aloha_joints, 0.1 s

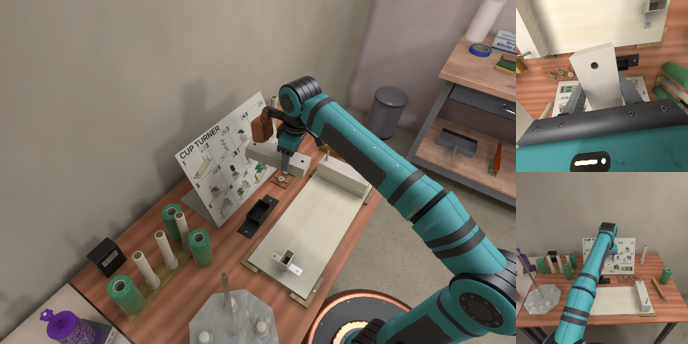R joints 34 -8 92 1 96 -24, 480 -280 267, 2 1 -100, 18 98 1, 56. Base. Camera 383 360 948, 19 -63 -76, -95 -31 2
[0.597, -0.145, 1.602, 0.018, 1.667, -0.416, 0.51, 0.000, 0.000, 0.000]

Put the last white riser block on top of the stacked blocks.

[0.771, -0.175, 1.650, 0.014, 1.640, -0.478, 0.42, 0.000, 0.000, 0.000]
